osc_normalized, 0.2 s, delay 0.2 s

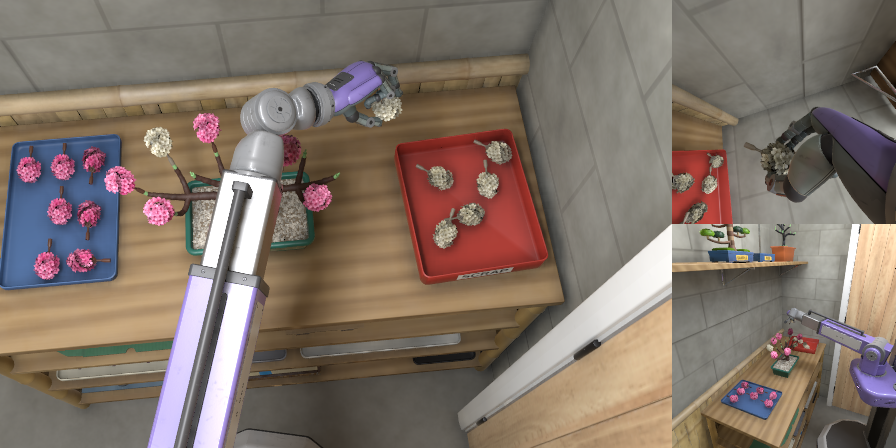R 557 -527 1087, -26 -61 -75, 53 -74 41, 40, tips 15 16 122, 24 72 123, 6 72 123, -8 29 65, -17 31 56. Base. Camera 9 -212 2053, 36 -15 -92, -39 -92 0

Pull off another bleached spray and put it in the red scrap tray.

[-0.166, -0.246, -0.212, 0.057, -0.105, -0.074, 0.46, 0.000, 0.000, 0.000, 0.000, 0.000, 0.000, 0.000, 0.000, 0.000, 0.000, 0.000, 0.000, 0.000, 0.000, 0.000, 0.000, 0.000, 0.000]
